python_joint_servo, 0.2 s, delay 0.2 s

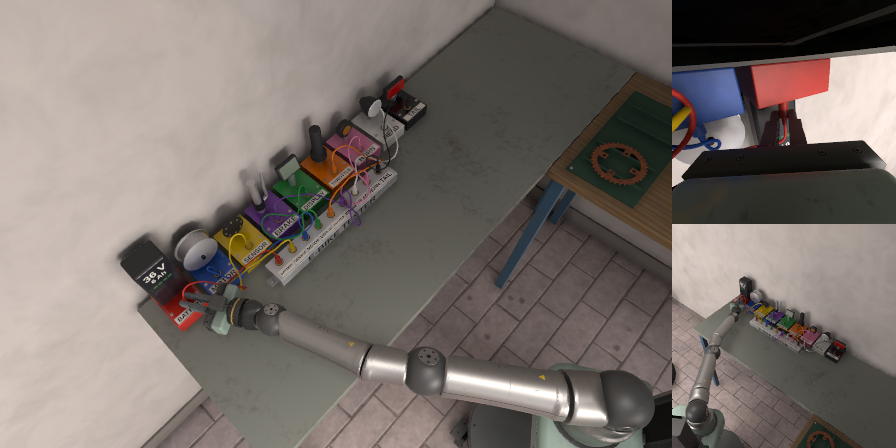R joints -11 86 -64 25 -4 -12 -112, 1002 -3 72, 100 0 -4, 0 100 0, 12. Torso joints 400. Camera 476 283 1117, 19 -47 -86, -96 -25 -7
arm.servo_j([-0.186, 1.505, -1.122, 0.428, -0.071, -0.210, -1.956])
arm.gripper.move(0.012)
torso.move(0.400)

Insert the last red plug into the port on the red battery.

arm.servo_j([-0.166, 1.527, -1.139, 0.377, -0.037, -0.188, -1.971])
arm.gripper.move(0.000)
